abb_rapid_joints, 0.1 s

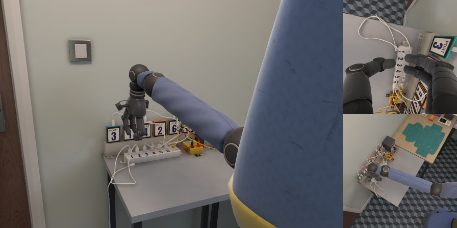R joints 30 2 7 76 -10 -97 17, 936 -320 139, 16 -2 -99, 96 -24 16, 19, tips 0 -21 158, 15 20 160, -15 20 160. Torso joints 936. Base. Camera 47 349 602, 67 -67 -31, -69 -72 4
MoveAbsJ [30.1,2.5,7.1,76.1,-10.2,-96.8,16.7], vmax, fine, tool0;
g_MoveTo 18.6;
Set_thumb [0.0,-21.3,158.2];
Set_index [15.2,19.5,160.4];
Set_middle [-15.2,20.1,159.8];
Set_torso [936.4];
Set_base [0.0,0.0,0.0];

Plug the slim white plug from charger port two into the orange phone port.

MoveAbsJ [33.2,1.3,6.8,68.4,-14.8,-98.9,10.3], vmax, fine, tool0;
Set_thumb [0.0,-21.4,158.7];
Set_index [15.2,19.6,159.6];
Set_middle [-15.2,19.6,159.7];
Set_base [0.1,0.0,0.0];
